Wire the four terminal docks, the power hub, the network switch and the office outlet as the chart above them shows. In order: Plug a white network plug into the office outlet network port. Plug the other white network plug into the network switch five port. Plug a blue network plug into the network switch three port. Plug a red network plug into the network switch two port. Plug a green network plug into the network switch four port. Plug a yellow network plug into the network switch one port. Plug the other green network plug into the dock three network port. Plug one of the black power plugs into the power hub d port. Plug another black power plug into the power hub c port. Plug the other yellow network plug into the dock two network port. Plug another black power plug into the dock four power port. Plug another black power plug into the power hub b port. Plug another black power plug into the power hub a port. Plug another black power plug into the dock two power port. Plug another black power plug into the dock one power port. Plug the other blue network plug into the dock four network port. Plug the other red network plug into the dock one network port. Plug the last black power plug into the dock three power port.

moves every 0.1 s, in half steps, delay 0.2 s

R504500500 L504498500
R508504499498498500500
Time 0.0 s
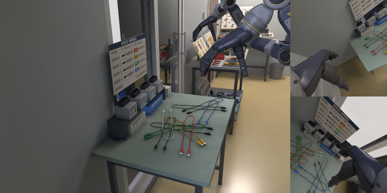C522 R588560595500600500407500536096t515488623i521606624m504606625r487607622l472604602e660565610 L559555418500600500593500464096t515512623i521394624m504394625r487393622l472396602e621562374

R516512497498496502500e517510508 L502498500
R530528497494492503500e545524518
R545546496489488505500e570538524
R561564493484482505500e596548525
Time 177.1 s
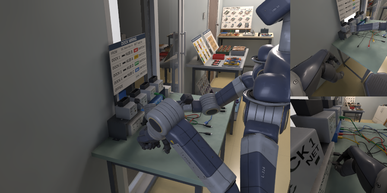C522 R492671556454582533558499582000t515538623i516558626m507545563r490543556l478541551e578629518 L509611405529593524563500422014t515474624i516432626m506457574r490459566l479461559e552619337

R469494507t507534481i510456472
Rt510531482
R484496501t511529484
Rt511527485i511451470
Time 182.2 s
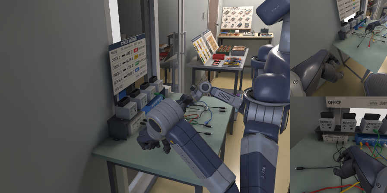C522 R539658542467582453417499556015t515526624i515568626m506544574r490540566l478539559e643648521 L509611405529593524563500423014t515474624i516432626m506457574r490459566l479461559e552619337

R545512486500442500500e500474542
R543522486500444500500
R538536483500454500500
R528544482500468500500
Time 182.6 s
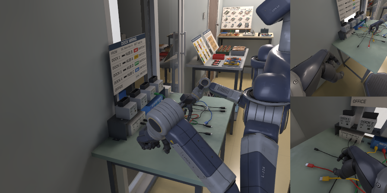C522 R550660539491582443401500515015t515526624i515568626m506544574r490540566l478539559e645642530 L509611405529593524563500423014t515474624i516432626m506457574r490459566l479461559e552619337

R516540483500482498500
R507528489
R502514496
hold
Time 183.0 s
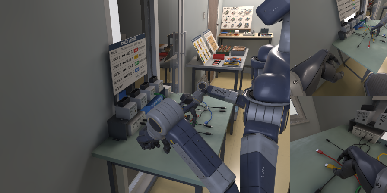C522 R557668535506582443401500489015t515526624i515568626m506544574r490540566l478539559e644641531 L509611405529593524563500423014t515474624i516432626m506457574r490459566l479461559e552619337

hold
R503502494504500500500
R503506486510500501500
R504514480514498503500
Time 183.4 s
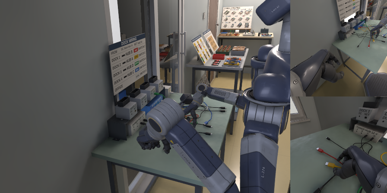C522 R557670535507582443401500489015t515526624i515568626m506544574r490540566l478539559e644642530 L509611405529593524563500423014t515474624i516432626m506457574r490459566l479461559e552619337

R504520476514498503500t500505500i500495500
R504522478510500501500i500494500
R503518486504500500500t500505500i500493500
R503510494t501505500i501493500e504500498
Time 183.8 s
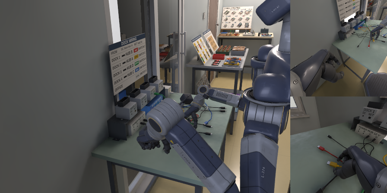C522 R557673531506587451401500488013t515527624i515567626m506544574r490540566l478539559e646645526 L509611405529593524563500423014t515474624i516432626m506457574r490459566l479461559e552619337

R502504498t500504500i501493500
Rt500505500i501493500
Rt500510497i502489496m500500499r500500499l501500499
Rt502520492i504480490m500500497r500500497l501500497
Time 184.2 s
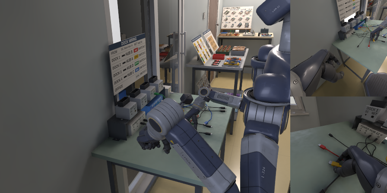C522 R557675530506588452401500488005t516532625i516559626m506544574r490540566l478539559e647645524 L509611405529593524563500423014t515474624i516432626m506457574r490459566l479461559e552619337

Rt502529487i505473485
Rt503529488i504474487m500500497r500500497l501500497
Rm500500497r500500497l501500498
Rm500500497l500500498
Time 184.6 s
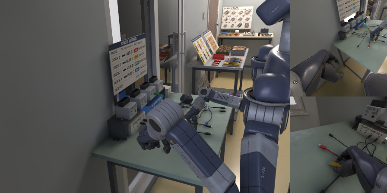C522 R557675530506588452401500488003t516533624i519556625m506544571r490540563l479539557e647645524 L509611405529593524563500423014t515474624i516432626m506457574r490459566l479461559e552619337

Rm500500497r500500497l500500498
hold
Rm500500497r500501497l500501498
hold
R502492500
